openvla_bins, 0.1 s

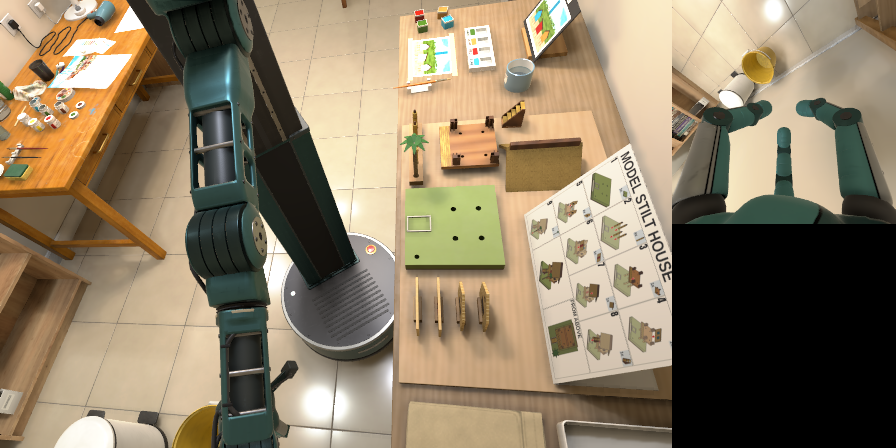R -145 356 695, -9 58 81, 31 79 -53, 34, tips 0 -25 152, 22 13 152, -22 13 152. Base. Camera 975, -20 -51 -83

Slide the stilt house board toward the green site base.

132 129 137 124 122 140 59 128 128 128 128 128 128 128 128 128 128 128 128
